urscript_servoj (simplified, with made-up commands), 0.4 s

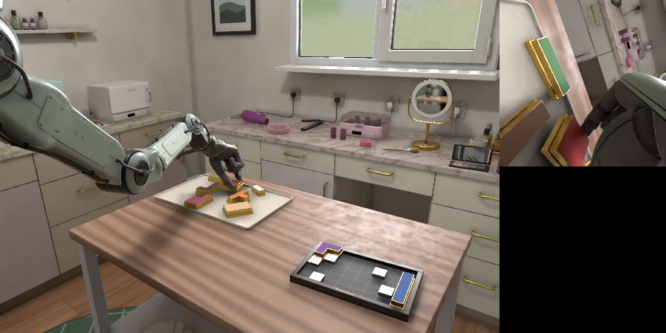R joints -6 43 56 -31 -64 1, 847 -47 40, 0 -49 -87, 100 1 0, 28, tips 20 23 149, 20 87 150, 8 53 77, -13 51 69. Torso joints 637. Base. Camera -239 -572 520, 87 37 -33, 39 -92 -3
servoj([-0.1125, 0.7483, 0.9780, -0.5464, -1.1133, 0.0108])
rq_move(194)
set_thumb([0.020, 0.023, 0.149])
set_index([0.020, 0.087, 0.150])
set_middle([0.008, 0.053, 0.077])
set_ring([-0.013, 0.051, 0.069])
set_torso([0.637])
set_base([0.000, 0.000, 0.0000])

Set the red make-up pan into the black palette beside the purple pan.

servoj([-0.0393, 0.6152, 1.3072, -0.4772, -1.2572, -0.1370])
rq_move(227)
set_thumb([0.021, 0.040, 0.146])
set_index([0.022, 0.071, 0.147])
set_middle([0.008, 0.053, 0.076])
set_ring([-0.013, 0.051, 0.068])
set_base([0.000, 0.000, 0.0001])
